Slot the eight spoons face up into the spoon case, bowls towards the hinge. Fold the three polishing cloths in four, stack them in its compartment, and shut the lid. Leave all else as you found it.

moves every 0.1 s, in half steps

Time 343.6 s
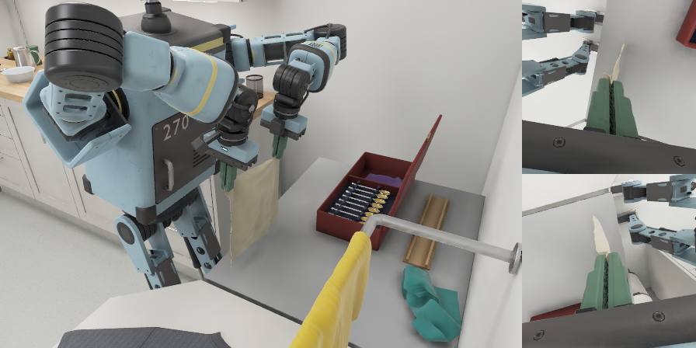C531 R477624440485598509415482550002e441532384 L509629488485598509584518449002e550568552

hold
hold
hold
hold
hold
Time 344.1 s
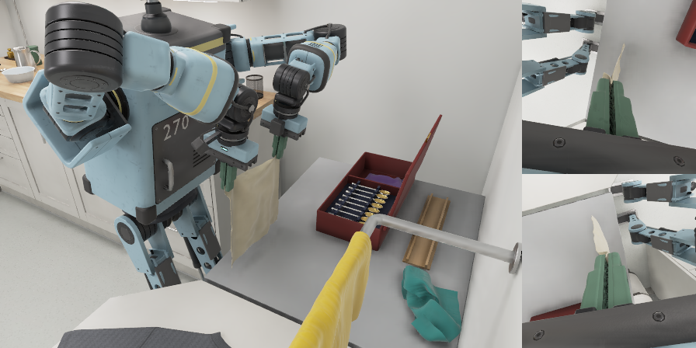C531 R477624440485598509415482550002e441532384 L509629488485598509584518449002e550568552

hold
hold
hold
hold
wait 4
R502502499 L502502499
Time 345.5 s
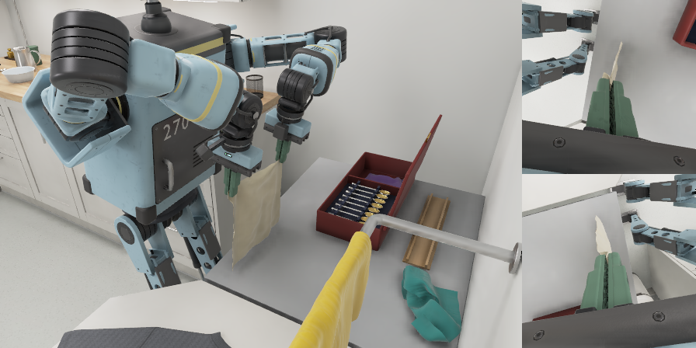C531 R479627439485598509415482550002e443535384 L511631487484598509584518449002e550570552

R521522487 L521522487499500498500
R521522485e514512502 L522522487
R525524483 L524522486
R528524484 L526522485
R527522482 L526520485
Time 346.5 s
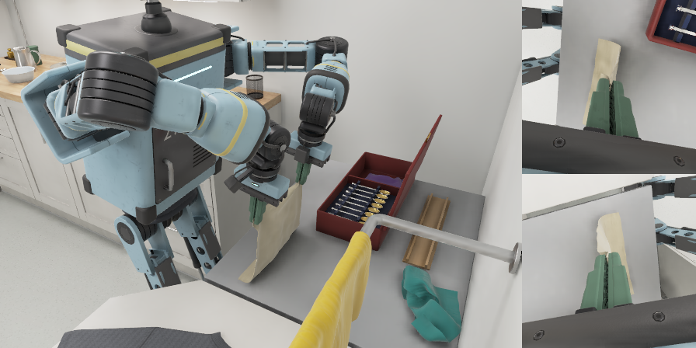C531 R494640430486599508415484550002e450548382 L525644478486599508585516449002e550577547

R525532483498500496500e514522502 L524532486497500495500
R528530484497500495500e512528496 L524530486496500496500
R526534485496500496500e511542490 L524532486496500496500
R527532482495500494500 L526532485497500495500
R527532482496500493500 L526530485497498495500
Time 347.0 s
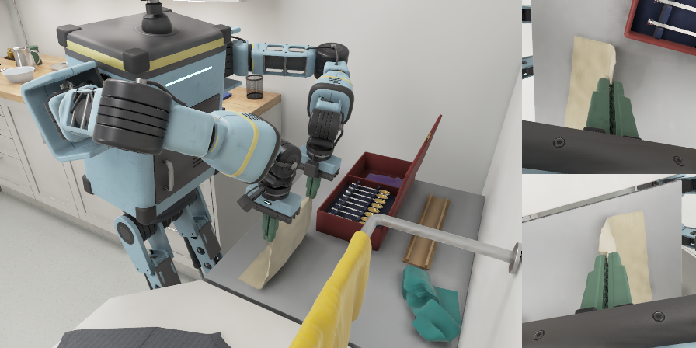C531 R501649425490599505415489551002e454556381 L532653474490599506585511449002e550582545

R526534485497500495500 L524532486497498495500e496508488
R526532485497500495500 L524532486497500495500
R528532484497500495500 L525532483497500495500
R525536483498500496500e512534501 L524534486497500495500
R527532482497500495500e507540496 L526530485495500494500
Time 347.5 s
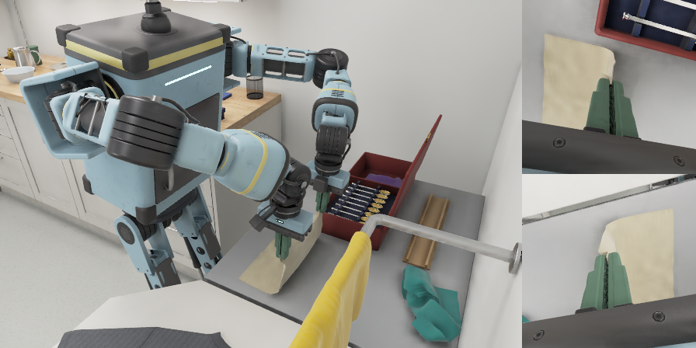C531 R509659421495600503414494551002e457563382 L539662470495600503586506449002e549586541

R527530482497500495500e506536499 L524530486496500496500
R526530485496500496500 L524530486497500495500
R524528486496500496500 L521526485497500495500
R519526488498500496500 L517524489498500496500
R513516491498500496500 L512516492
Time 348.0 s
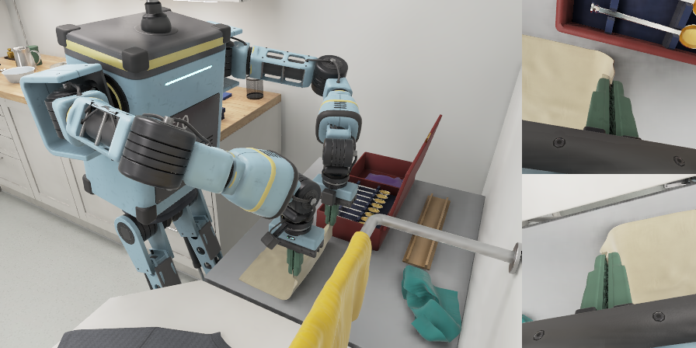C531 R515667416499600501414498551002e460571383 L545670466499600501586501449002e548590538

R509510496 L507508496499500498500
R505506497499500498500 L504504498
hold
hold
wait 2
R498498501
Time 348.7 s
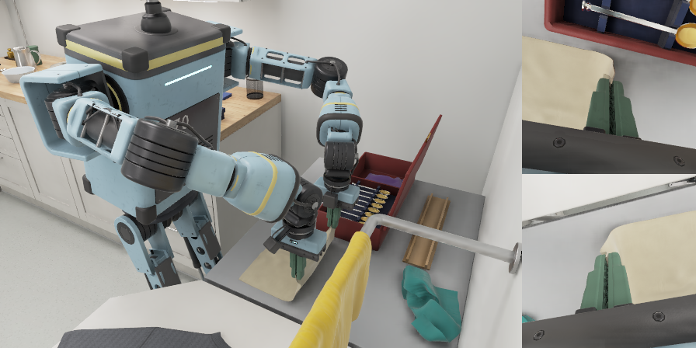C531 R517668416500600500414500551002e460572383 L546671466500600500586500449002e548590538

R496498504 L496498502
R490498507 L494498505
R479498513 L487498509
R470498517 L481496512
R464498522 L476496514
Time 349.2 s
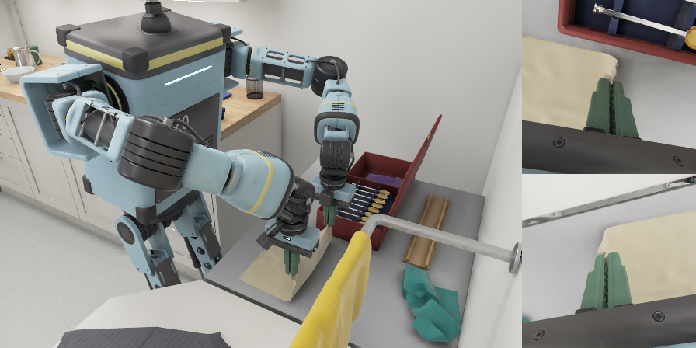C531 R513668418500600500414500551002e459571382 L544671467500600500586500449002e548590539

R461500524e483506484 L470498517
R462504526e486512485 L469502518
R462508526e491506491 L471506519
R462512523e496502496 L471508519
R464516522e497504499 L470512517
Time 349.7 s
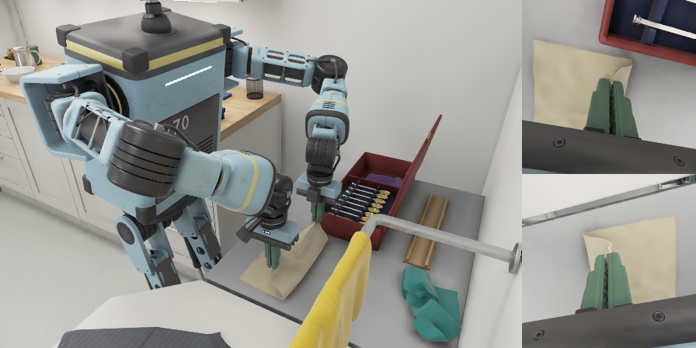C531 R503669425500600500414500551002e456572379 L536671472500600500586500449002e549590543

R466520521e500508500 L470516517
R470518520e500508500 L472514516
R471522519 L475518517
R475522517e496526496 L478518513
R479524515e491538491 L479520513
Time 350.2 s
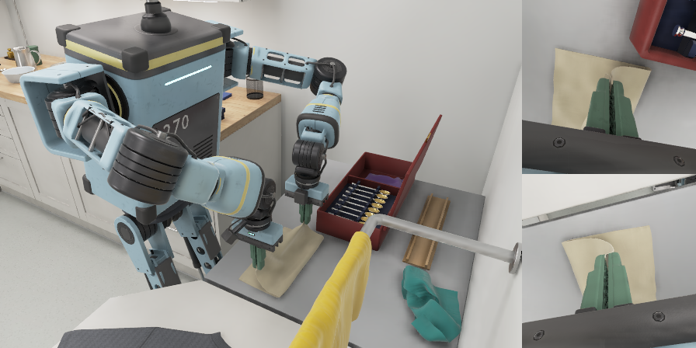C531 R493675431500600500414500551002e456576379 L528676477500600500586500449002e548593545

R481526512 L483522511
R482526509 L483524511e500508500
R485526510 L485522510
R485524510 L486520507
R487524509 L486520507
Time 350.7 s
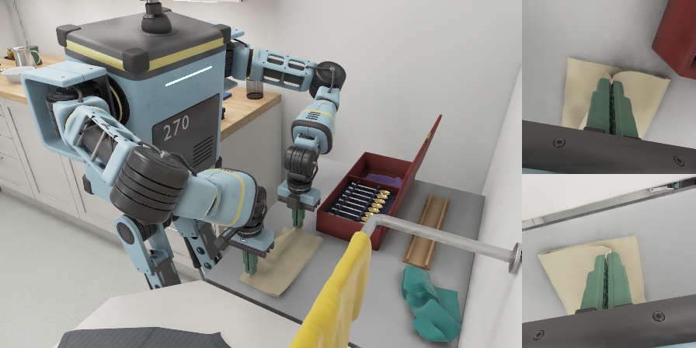C531 R489681433500600500414500551002e456583379 L524682479500600500586500449002e548596545

R488522508 L489518505
R492518506 L492516506
R493516504 L496514504
R495516503 L495514503
R495514503 L495512503
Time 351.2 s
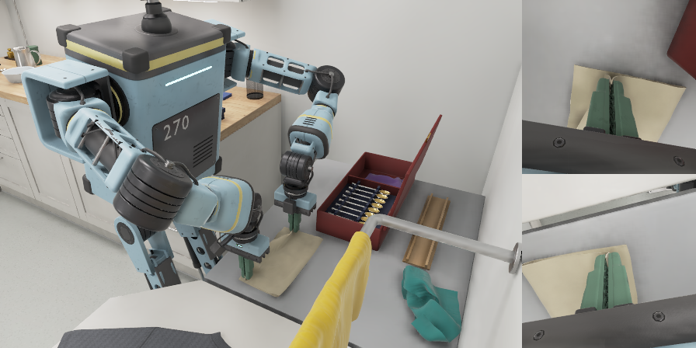C531 R486687435500600500414500551002e456587380 L521687481500600500586500449002e547599545

R496510502e492518497 L496510502
R500508500e488522495 L500506500
R500506500e488518495 L500504500
L500504500
R500502500
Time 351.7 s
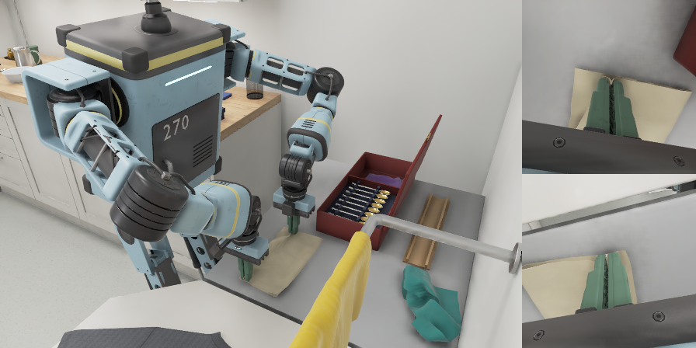C531 R486689435500600500414500551002e454591379 L520689481500600500586500449002e547600544

L500502500
hold
hold
R498502501500500500505 L498500501500500500510
R496502502500500500510 L495500503
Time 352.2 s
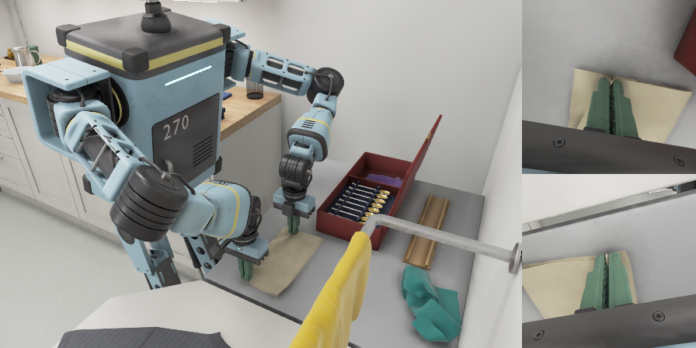C531 R486689435500600500414500551004e454591379 L520689481500600500586500449004e547600544

R495500503 L494500505
R493498504500500500506 L494500505500500500508
R493498504 L494500505
R493500504500500500506 L493500504500500500507
R496500504 L491500504
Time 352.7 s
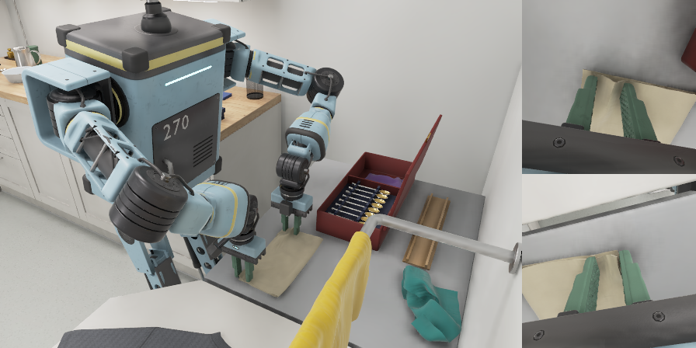C531 R484689436500600500414500551024e454592379 L519689482500600500586500449027e547601545

R496500504500500500507 L491500504500500500508
R494500505 L494500505
R493500504500500500503 L496500504500500500504
L495500503
R496500502 L495500503
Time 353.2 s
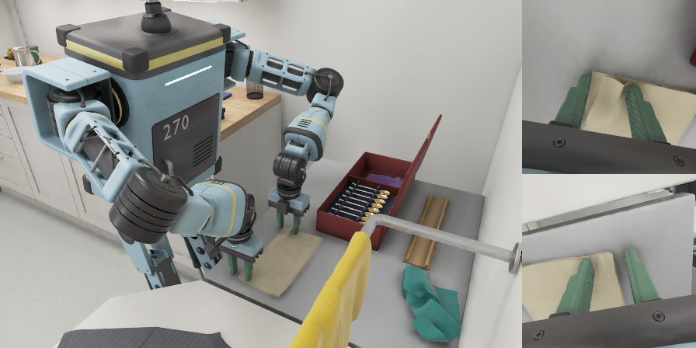C531 R482689437500600500414500551034e454592379 L517689483500600500586500449039e547601546

L496498502
R496500502 L500496500
R495498503 L502492499
R493498504 L500490500
R492498506 L500488500
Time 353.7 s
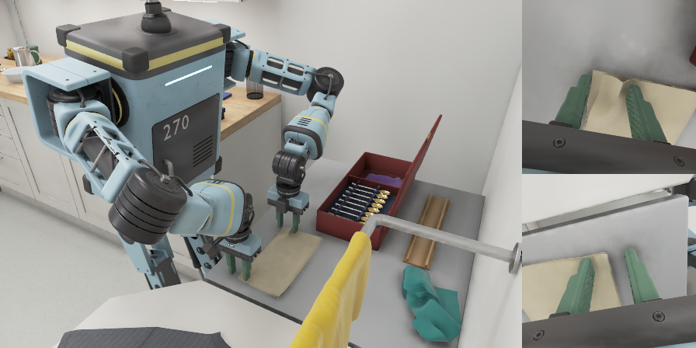C531 R481689438500600500414500551034e453592379 L516687483500600500586500449039e547600546

R492496506 L500486500
R494492505 L500484500
R495488503 L502482499
R496482502 L504478498
R502476499 L505472497
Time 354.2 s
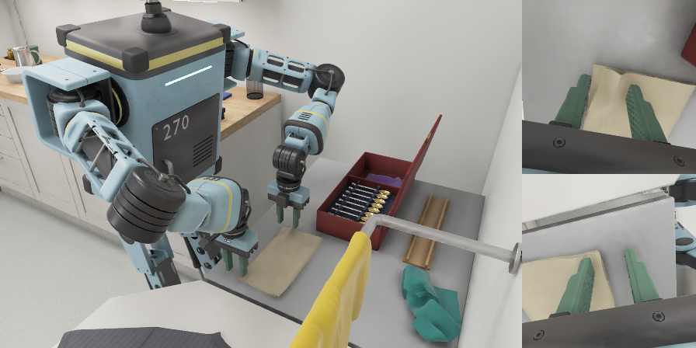C531 R479686439500600500414500551034e453591378 L517682483500600500586500449039e548598547

R509468496 L505468497
R515462490 L507466496e507474501
R522458487 L507466496
R524456486 L506468495
R524456486e497462495 L506468495
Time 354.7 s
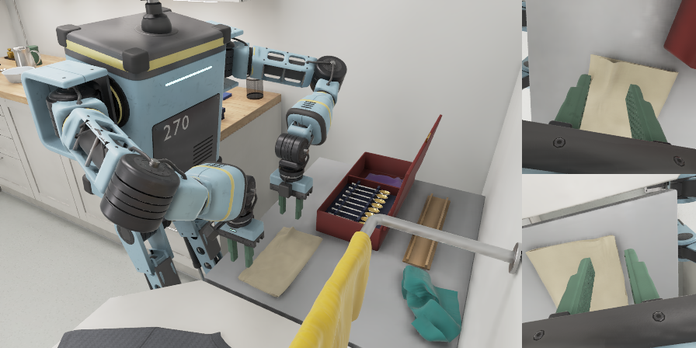C531 R484675436500600500414500551034e452583376 L518673482500600500586500449039e549592547

R522460487e498466496 L505470497
R517472489e496476497 L505478497
R510482493 L504486498
hold
R502498499
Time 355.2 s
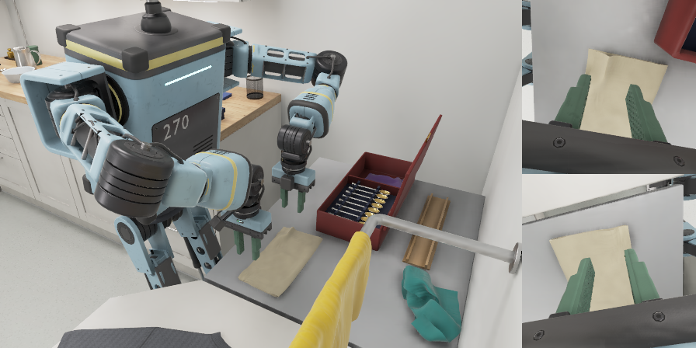C531 R488668434500600500414500551034e452578376 L519668482500600500586500449039e549588548

hold
hold
L500500500500496500500
L502502499500490500500
L503504496500480500500
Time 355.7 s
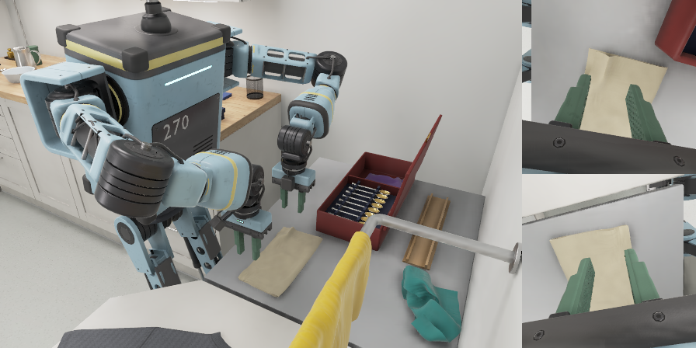C531 R488668434500600500414500551034e452578376 L520668482500600500589500454039e549589548

L503506496500474500503
L504506496500470500500
L504506496499468498500
L503508496499468498500
L503508496500468500500
